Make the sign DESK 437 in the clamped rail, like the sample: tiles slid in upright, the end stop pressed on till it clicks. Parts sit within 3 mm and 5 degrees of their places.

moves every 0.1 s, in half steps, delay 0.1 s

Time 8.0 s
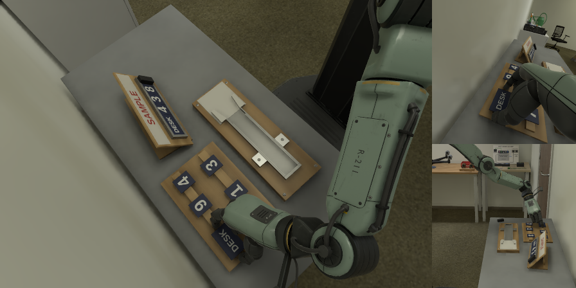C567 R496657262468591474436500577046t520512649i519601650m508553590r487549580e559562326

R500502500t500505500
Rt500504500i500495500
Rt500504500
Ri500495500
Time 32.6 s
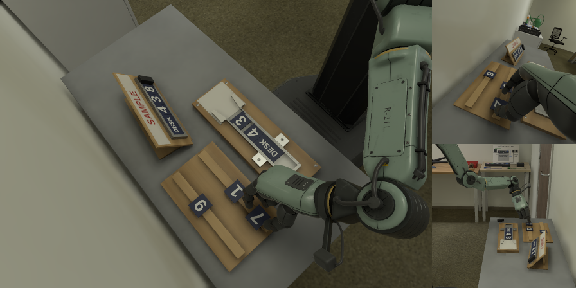C567 R512651275470592475435499576021t519528649i520584650m508552589r487548579e571581349

R499520501
R500522500
R500518500t500503500i500498500
R500514500t500506500i501495500
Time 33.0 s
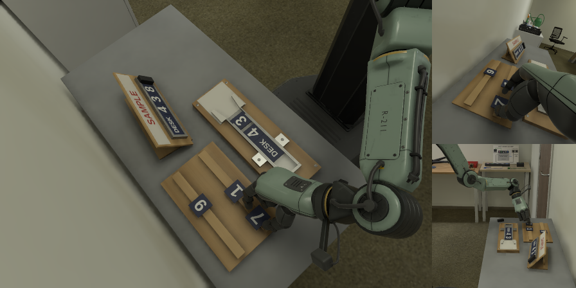C567 R512655275470592475435499576021t519528649i520584650m508552589r487548579e571580349

R500510500t500506500
R500504500t500505500i500495500
Rt500505500i500495500
Ri500495500
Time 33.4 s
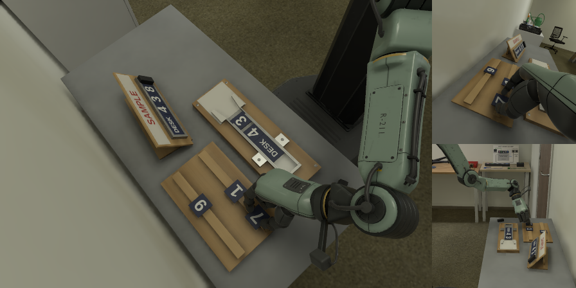C567 R512657275470592475435499576011t520535649i520578650m508552589r487548579e571580348

Rt500505500i501495500
Rt500505500i501495500
Rt499505500i500499500
Rt499501499i500498499
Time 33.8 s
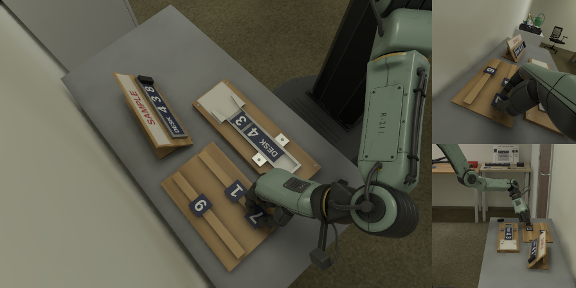C567 R512656275470592475435499576005t520539649i521574651m508552589r487548579e571580348

Rt500505498i501493498m500500499r500500499
Rt500510497i502488497m500500496r500500497
Rt500513496i502485496r500500496
R500498500m500500496r500500496
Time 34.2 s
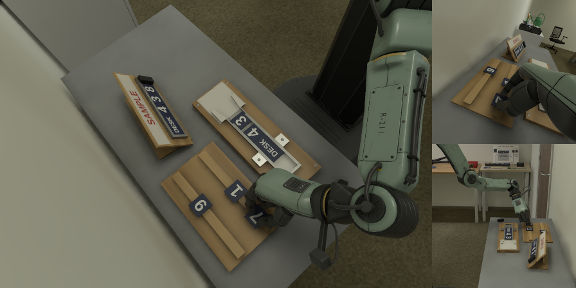C567 R512656275470592475435499576005t520539649i521574651m508552587r487548577e571580348

R499488501m500500496r500500497
R499474504t501512497i502488496m500500496r500500497
R494464522t501508498i501492497m500500496r500500497
R488464540t501507498i501493498m500500496r500501497
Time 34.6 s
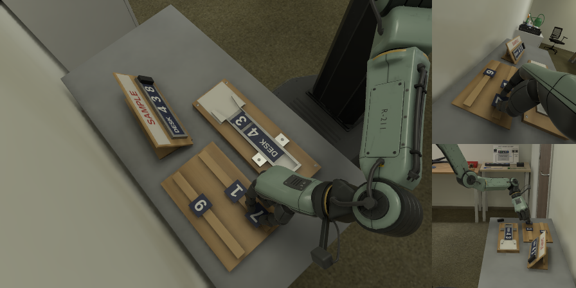C567 R512653276470592475435499576005t519539649i521573651m508553582r487548573e571581350

R481478564t501508498i501492498m500500496r500501497
R477492581500502500500t501510497i501491497m500501497
R473500594t502511497i502489497m500501498r500501498
R472502598501502501500t502512496i502488496m500501498
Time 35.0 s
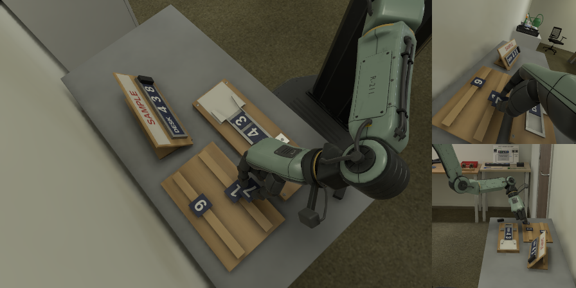C567 R507648291470592475435500576006t519538649i521573650m508553577r487549570e572586363

R472502601501502501500t501514496i502487496r500502499
R474500599t501514496i502486496r499502499
R472500598500502500500
R472500598
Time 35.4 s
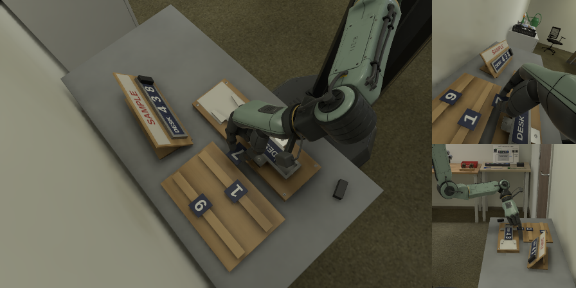C567 R501649313471592476436500577006t519539649i521573651m508554576r486552568e576590381

R472500598501502501500
R472500598501504501500
R473500597
R476502591501502501500
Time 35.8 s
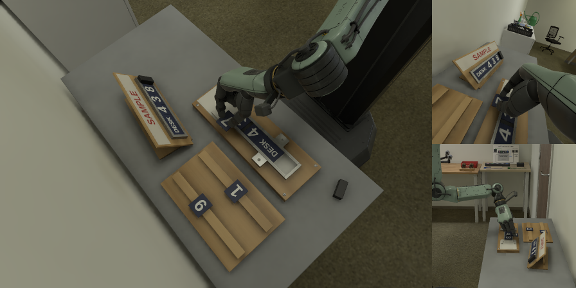C567 R495648335471593476437500578006t519539649i521573651m508554576r486552568e583591395

R479506575
R485510556
R489516536
R493520523501502501500
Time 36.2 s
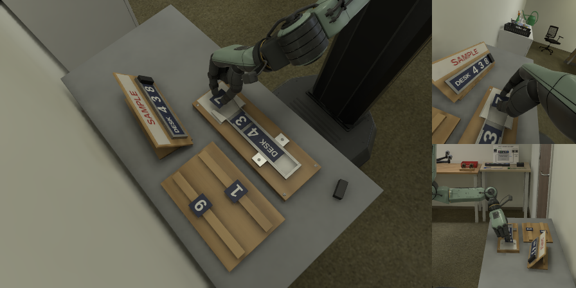C567 R492650350471593476437500578006t518539649i521573651m508554576r486552568e590590402

R496514510t502510498i501490497
Rt502507499i501494498
Rm500500501r500499501
Rt501507498m500499502
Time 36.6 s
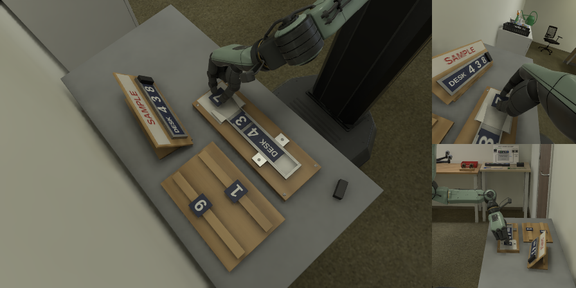C567 R491652352470593477438499578006t519539649i521573651m508554576r486552568e591590403

Rr501499502
R501508496
R502514491500502500500
R504514490
R505510491
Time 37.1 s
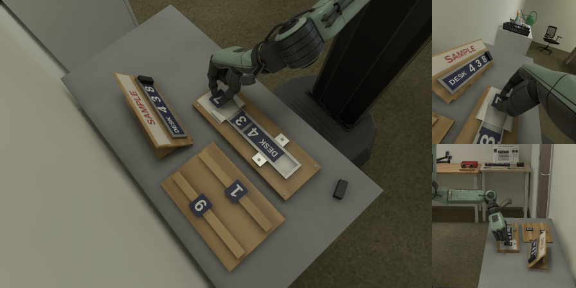C567 R491654351470593477439499579005t519539649i522573651m509553578r487551570e590590402

R508508491
R513502488
R520502480i501492498m500500501
R525502472
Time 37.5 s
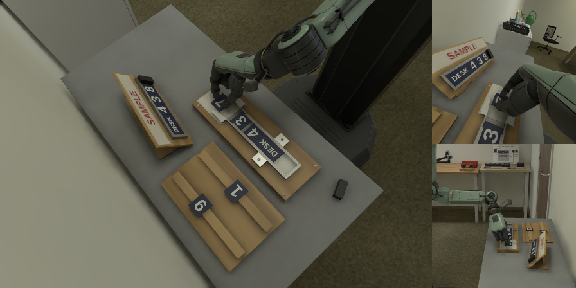C567 R493655349470593478439499579005t520539649i521574651m509553578r487551570e590590402

R529502464t500507498
R533502460t501508498i501490497m500501499r500500499
R534502458t501509498i501489497
R533502460r499501499
